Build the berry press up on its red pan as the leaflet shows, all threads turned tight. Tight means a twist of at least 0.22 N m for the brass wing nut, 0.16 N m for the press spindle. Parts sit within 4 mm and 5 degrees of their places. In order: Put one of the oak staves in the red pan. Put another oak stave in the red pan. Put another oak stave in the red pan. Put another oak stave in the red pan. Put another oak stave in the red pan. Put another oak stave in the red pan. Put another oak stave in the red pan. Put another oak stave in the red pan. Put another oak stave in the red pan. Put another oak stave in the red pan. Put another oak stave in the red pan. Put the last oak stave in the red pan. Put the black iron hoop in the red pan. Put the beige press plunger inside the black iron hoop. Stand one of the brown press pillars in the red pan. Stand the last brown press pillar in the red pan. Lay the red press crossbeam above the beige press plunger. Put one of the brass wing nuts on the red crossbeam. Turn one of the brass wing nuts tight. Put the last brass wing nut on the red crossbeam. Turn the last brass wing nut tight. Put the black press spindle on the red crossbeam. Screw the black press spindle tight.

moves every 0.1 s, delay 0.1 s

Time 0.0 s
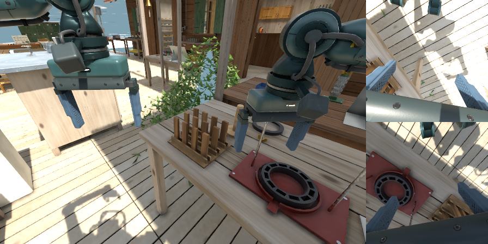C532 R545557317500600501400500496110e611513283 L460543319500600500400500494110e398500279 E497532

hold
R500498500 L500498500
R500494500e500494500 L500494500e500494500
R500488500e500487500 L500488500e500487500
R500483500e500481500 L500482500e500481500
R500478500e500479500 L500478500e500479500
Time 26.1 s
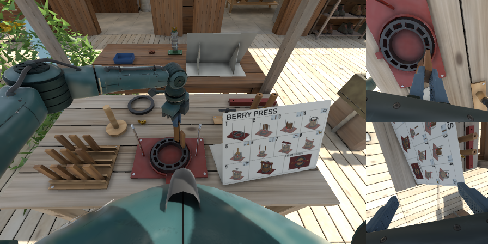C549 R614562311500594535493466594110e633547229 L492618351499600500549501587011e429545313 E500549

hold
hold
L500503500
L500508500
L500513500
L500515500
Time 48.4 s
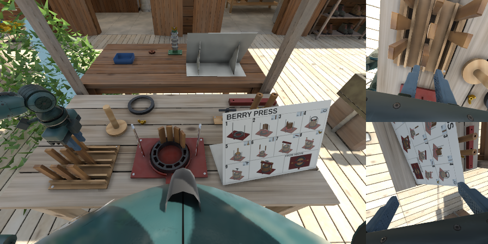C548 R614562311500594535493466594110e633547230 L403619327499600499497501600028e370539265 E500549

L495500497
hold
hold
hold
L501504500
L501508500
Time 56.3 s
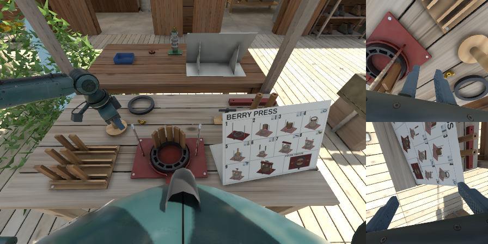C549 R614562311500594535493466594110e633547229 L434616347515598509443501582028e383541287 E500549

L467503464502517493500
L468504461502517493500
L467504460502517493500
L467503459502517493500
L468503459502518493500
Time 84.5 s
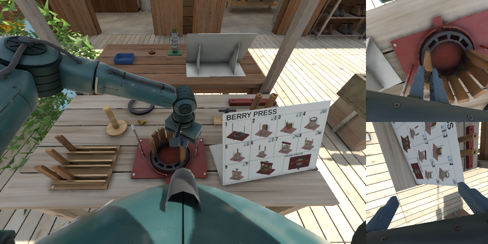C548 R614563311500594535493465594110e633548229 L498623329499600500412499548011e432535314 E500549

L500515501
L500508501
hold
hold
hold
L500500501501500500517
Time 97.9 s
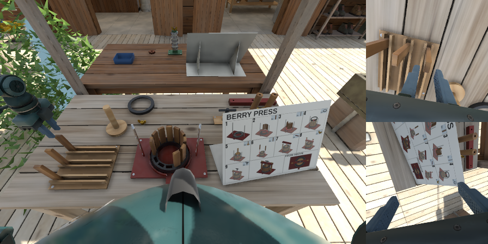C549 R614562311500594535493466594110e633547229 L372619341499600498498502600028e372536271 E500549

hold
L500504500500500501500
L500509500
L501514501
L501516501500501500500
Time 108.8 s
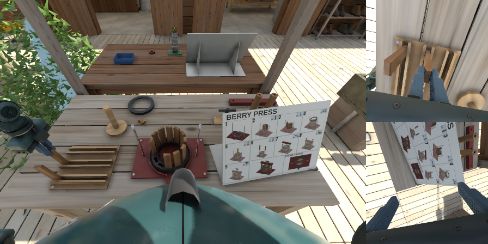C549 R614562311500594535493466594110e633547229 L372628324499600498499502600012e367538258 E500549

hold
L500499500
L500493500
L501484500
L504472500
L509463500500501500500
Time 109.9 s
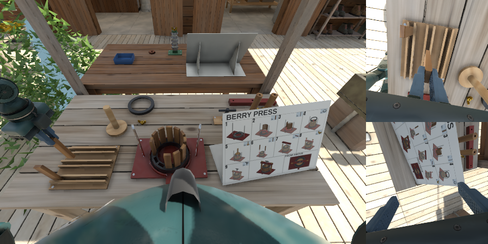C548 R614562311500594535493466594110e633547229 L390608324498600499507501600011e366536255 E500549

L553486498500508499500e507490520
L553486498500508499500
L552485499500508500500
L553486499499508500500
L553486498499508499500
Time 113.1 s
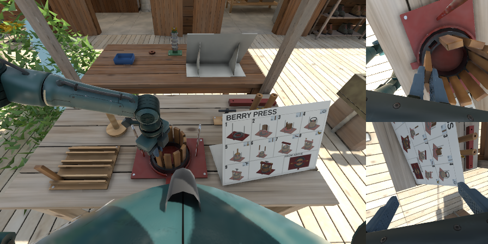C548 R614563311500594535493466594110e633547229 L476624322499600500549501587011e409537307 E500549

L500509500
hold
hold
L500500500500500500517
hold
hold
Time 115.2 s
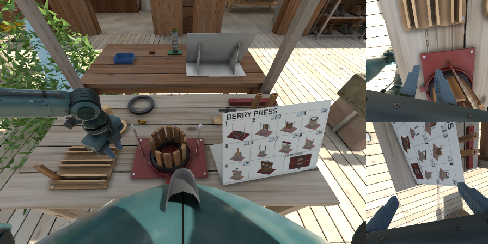C549 R614562311500594534493466594110e633547229 L438616318499600500531501595028e379531282 E500549

L448503494500493501500
L447503494500493501500
L447502494500492501500
L448502494500492500500
L448502494500492500500
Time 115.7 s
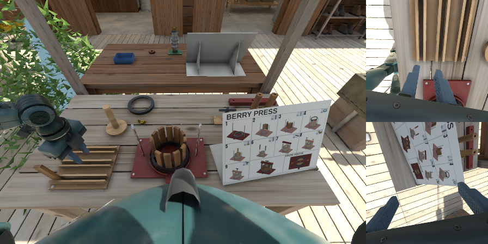C548 R614562311500594535493466594110e633547230 L410617314498600499517501598028e367536258 E500549

L447503493500492501500
L448503493500493501500
L450503494500493500500
L455502495500493500500
L467501496500495501500
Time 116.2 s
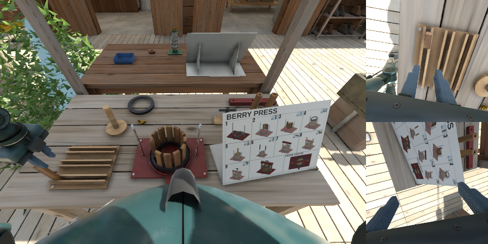C548 R614562311500594535493465594110e633547230 L382618310499600499504501600028e364539241 E500549

L480501497500497501500
L491500499
hold
hold
hold
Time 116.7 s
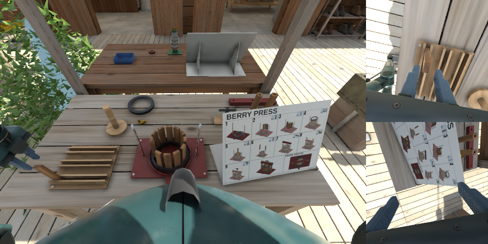C549 R614562311500594535493466594110e633547230 L372618308498600499498501600028e364540238 E500549

L500504500
L500509500
L501515500
L501518500
L500516500
L500511499
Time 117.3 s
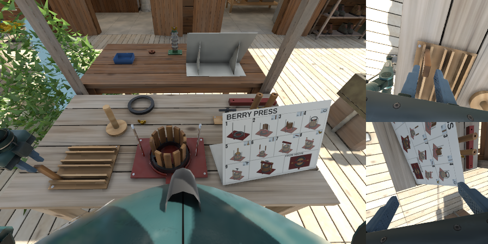C549 R614562311500594535493466594110e633547230 L373624308498600499498501600028e364539240 E500549

L500505500
L500502500
hold
L500500500500500500472
hold
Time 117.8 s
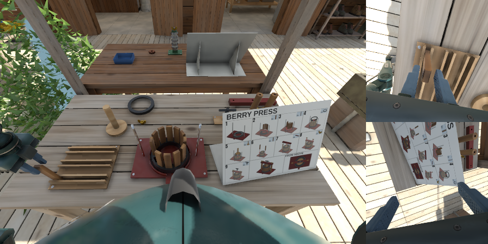C549 R614562311500594535493466594110e633547229 L373627308498600499498501600028e364539241 E500549

hold
hold
hold
hold
L500499500
L500494500
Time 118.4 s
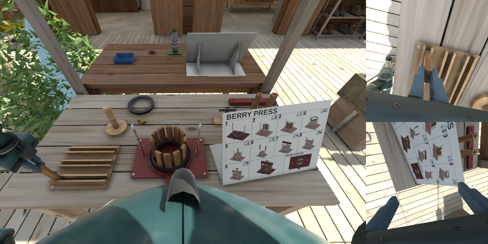C549 R614562311500594535493466594110e633547230 L373627308498600499498501600011e364539241 E500549

L501486500
L503474500
L507465501500502500500
L519467504499506499500
L533475507499511499500
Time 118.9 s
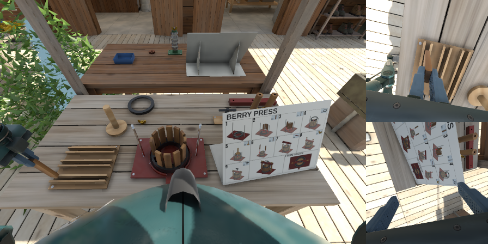C548 R614562311500594535493466594110e633547230 L375615309498600499500501600011e364539238 E500549

L543483509500514500500
L548487510500515500500
L550489509500515500500
Re500500501 L551490510500515500500e505489533
L551490510500516500500
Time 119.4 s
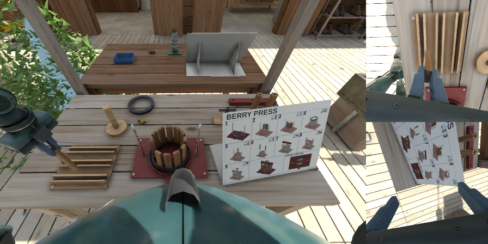C549 R614562311500594534493466594110e633547230 L399607314498600499526501597011e365537247 E500549

L550489511500516499500
L550490509499516499500
L550489509500515499500
L550489510500515500500e519488541
L551489510500516500500e525486543
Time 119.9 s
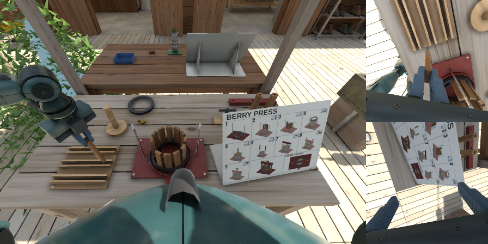C549 R614562311500594535493466594110e633547230 L425602319499600499552502585011e371532268 E500549

L551489510500516499500e528486541
L550489510500515499500
L549489510500515499500
L549490509500515500500
L547490509500515500500
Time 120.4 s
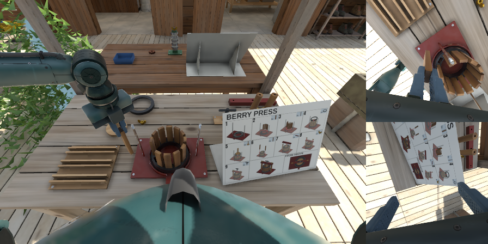C548 R614562311500594535493466594110e633547230 L452596325499600499574502567011e386526289 E500549

L543490509500513500500
L532493507500510499500e525494517
L519496504500506499500
L508498502501503499500
hold
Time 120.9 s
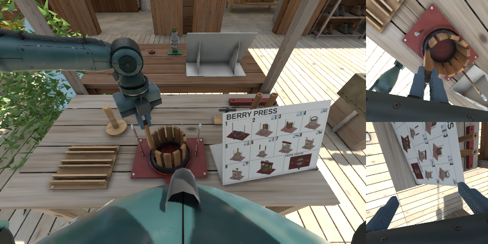C549 R614562311500594534493466594110e633547230 L469592329499600499585502552011e401523301 E500549

hold
L500500500
L500501500
L500506500
L500514500
L500527500
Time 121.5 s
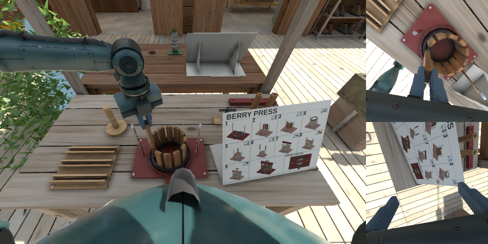C548 R614562311500594535493466594110e633547230 L470593329499600500586501552011e401523302 E500549

L500539499
L500544499e506519506
L500542500501500500500
L500531500
L500520500
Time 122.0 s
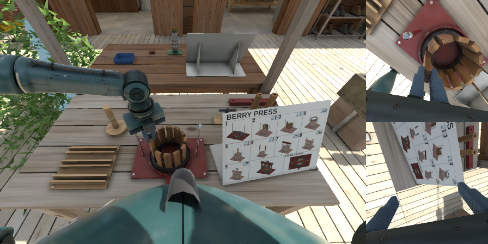C549 R614562311500594535493466594110e633547230 L470612328499600500586501552011e403532304 E500549

L500509500
hold
hold
hold
hold
L499504501
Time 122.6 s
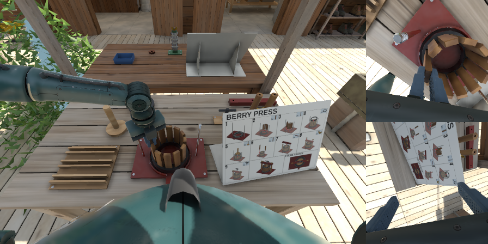C549 R614562311500594535493466594110e633547230 L470618328499600500586501551011e403535305 E500549

L499508501
L500512500
L500515500
L500517500
L500515500
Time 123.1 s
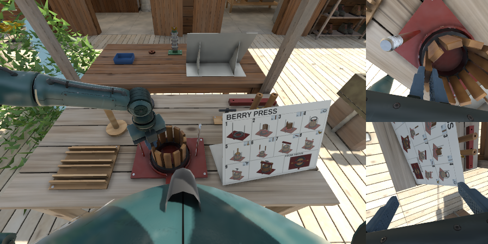C548 R614562311500594535493466594110e633547230 L470623328499600500586501551011e404538305 E500549

L500509500
L500503500
hold
hold
L500500500500500500517
hold
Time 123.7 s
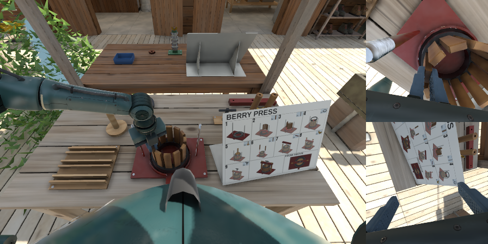C549 R614562311500594535493466594110e633547230 L470627328499600500586501551012e405540305 E500549

hold
hold
L500497500
L500490500
L498480499500497499540
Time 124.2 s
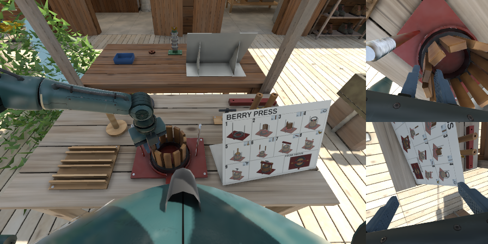C549 R614562311500594535493466594110e633547230 L470626328499600500586501551028e405540305 E500549

Re500500501 L494472496500493499540e489483494
L487474490500486500540
L480485484499477499540
L474496480499470499538
L471502479499467499500
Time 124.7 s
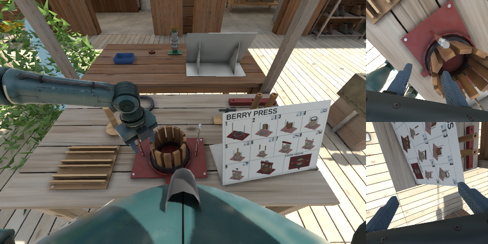C548 R614562311500594535493466594110e633547230 L463615323501600500569499572059e397534301 E500549

L470504479499466499500
L470504479499466498500e471503471
L469504480499466498500e472500469
L468504482499465499500e473501467
L467504484500465499500
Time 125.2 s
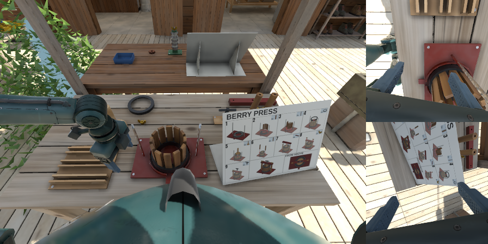C549 R614562311500594535493465594110e633548230 L447617312503600501514499599084e381535286 E500549

L467504486501466499500
L466504488501466499500
L465504490501466499500
L464504491501466499500
L463504493501466500500
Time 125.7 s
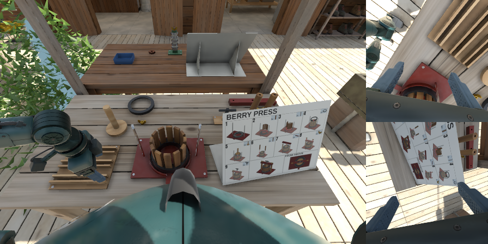C549 R614562311500594535493466594110e633547230 L429619306504600505452497588084e369538264 E500549

L463504494502466500500
L462504495502466500500
L462504495502466500500
L462504495502466500500
L463504494502466500500
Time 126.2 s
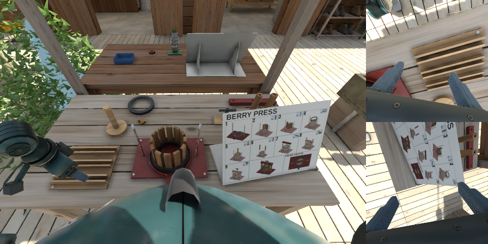C548 R614562311500594535493466594110e633547230 L408621302499600510409495542084e365539244 E500549

L463504494502466500500
L462504494503466500500e502502473
L462504494503466500500e503505475
L462504494502466499500
L462504494502466499500
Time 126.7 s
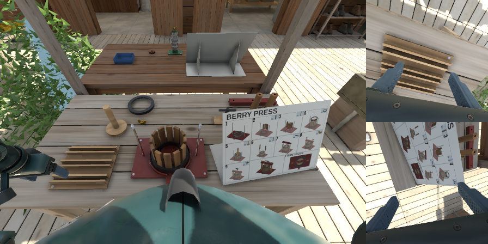C548 R614562311500594535493466594110e633547230 L388623299492599512402494480084e365540229 E500549

L462504493502466500500
L462504493502466500500
L463504493502467500500
L465503494502469500500
L471502495502474500500
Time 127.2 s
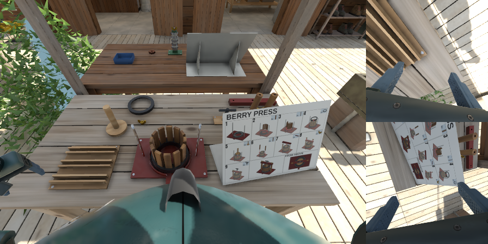C548 R614562311500594535493466594110e633547230 L368625295486599509432497427084e366541222 E500549

L481502497501482500500e501504497
L489501498501490500500
hold
hold
hold
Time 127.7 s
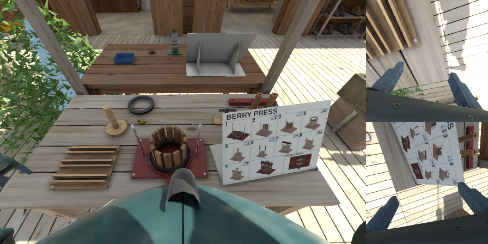C548 R614562311500594535493466594110e633547230 L361625293484598507451498413084e366542220 E500549

hold
B499501496
B497504487
B495507477
B493509468
B492511459
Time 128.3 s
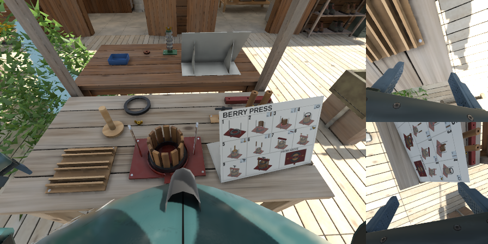C549 R614562311500594534493466594110e633547232 L361625293484598507451498413084e367542219 E500549

L500500500 B490514451
B489517443
B487519437
B486520430
B486521426
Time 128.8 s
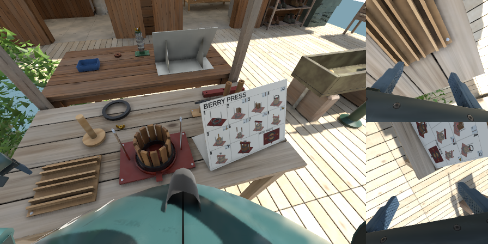C549 R614562311500594535493466594110e634547234 L361626293484598507451498413084e367542217 E500549

B486522422
B485524419
B484524417
B484525416
B484524417
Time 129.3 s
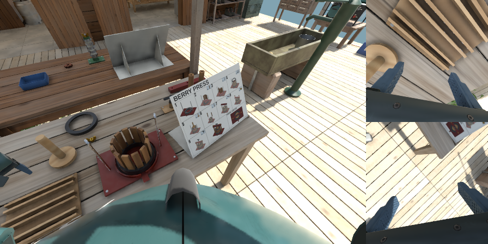C548 R614562311500594535493465594110e634547235 L361626293484598507451498413084e368542217 E500549

B484524419
B485523421
B486522424
B487520430
B487518436
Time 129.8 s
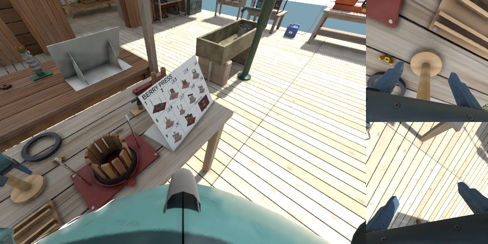C548 R614562311500594535493465594110e634547234 L361626293484598507451498413084e367542217 E500549

B488516443
B490514450
B492512458
B493510466
B495507476
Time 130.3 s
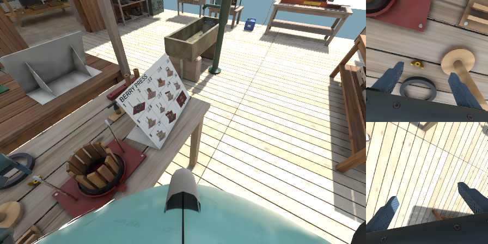C548 R614562311500594535493465594110e633547232 L361626293484598507451498413084e367542219 E500549

B497504485
hold
hold
hold
hold
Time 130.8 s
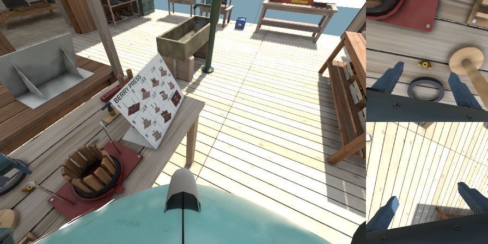C549 R614562311500594535493465594110e633547229 L361626293484598507451498413084e366542220 E500549

hold
R500502500 L500502500
R500509500e500509500 L500509500e500509500
R500517500e500518500 L500517500e500518500
R500524500e500523499 L500524500e500522501
R500527500e500523497 L500527500e499521503
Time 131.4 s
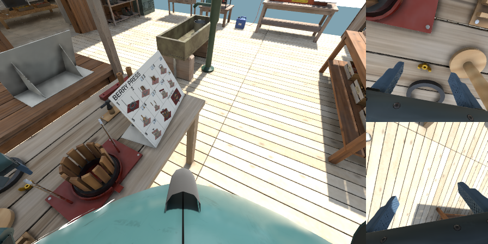C548 R614563311500594535493466594110e633546229 L361626293484598507451498413084e366541220 E500549

R500526500e500524498 L500526500e500522502
R500522500e500523500 L500522500e500523500
R500521500e500522500 L500521500e500522499
R500520500e500521500 L500521500e500521500
R500517500e500519501 L500517500e500520499
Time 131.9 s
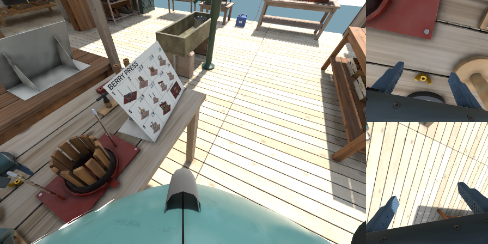C549 R614564311500594535493466594110e633547229 L361627293484598507451498413084e366540221 E500549

R500511500e501515503 L500510500e501518497
hold
R500500500
hold
hold
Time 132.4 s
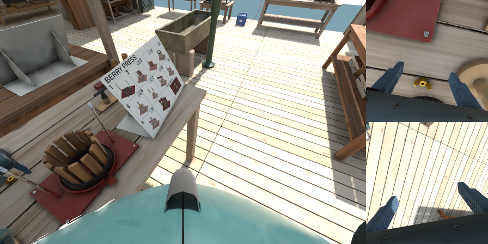C549 R614561311500594535493465594110e633547230 L361625293484598507451498413084e366541220 E500549

hold
L494499503
L486497506
L473495510
L461493514500499500500
L453491517
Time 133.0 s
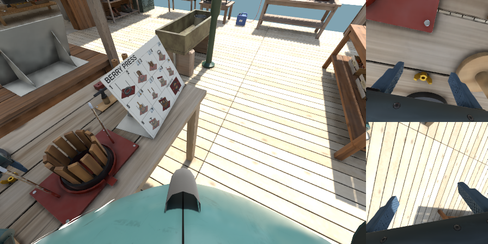C548 R614562311500594535493466594110e633547230 L355624295484598507451498413084e366541222 E500549

L451490518500499500500
L450490518
L450490518500499501500
L451491517
L454494517500499501500
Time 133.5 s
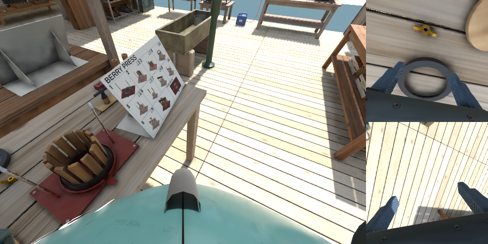C548 R614562311500594535493466594110e633547230 L329619305484599507452498412084e364540235 E500549

L464506513
L476518509e504500535
L487521504
L495517501
L499511499
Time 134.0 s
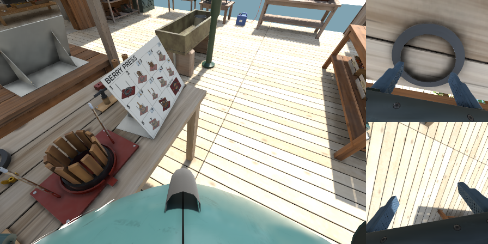C549 R614562311500594535493465594110e633547229 L313623311484599507453498412084e366540253 E500549

L500504499
hold
hold
L500506501500499500500
L500512501
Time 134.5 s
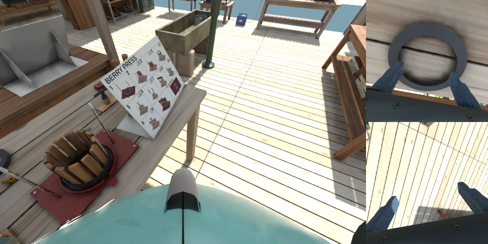C548 R614562311500594535493466594110e633547229 L313626310484598507453498412084e366541254 E500549

L500516501
L499514500500500499520
L500509500
L500503500500500500500
L500500500
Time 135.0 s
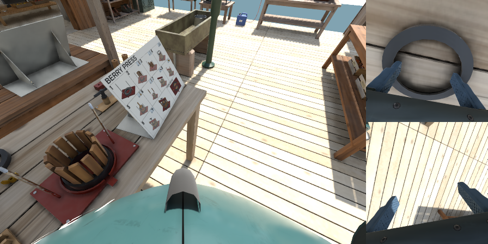C549 R614562311500594535493466594110e633547229 L313633311485599506453498411096e367544258 E500549

L500500500500500500506
L500499500
L500497500
L500491500
L500482500
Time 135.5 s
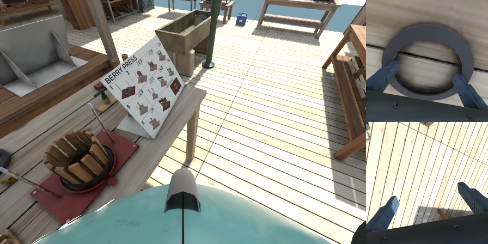C549 R614562311500594534493466594110e633547229 L313632310485599506453498412103e368544258 E500549

L504468500500503500500
L511457501500508500500
L522455501501517500500
L533460502501525500500
L541470502500531500500
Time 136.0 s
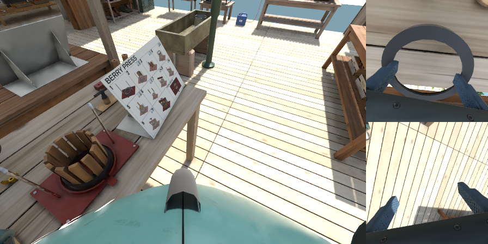C549 R614562311500594535493466594110e633547229 L319614311486599509439498421103e365539246 E500549

L546477503500534500500
L547482502500535500500
L548483502500536500500
L547484501500535499500
L547484501500535499500e502506491
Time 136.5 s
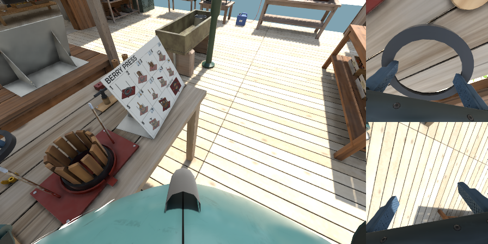C549 R614562311500594534493466594110e633547229 L343603312494599515404498472103e364540232 E500549

L548484501500535499500
L548484502500535500500
L548484501499535500500
L548484500499535499500
L547484500500535499500
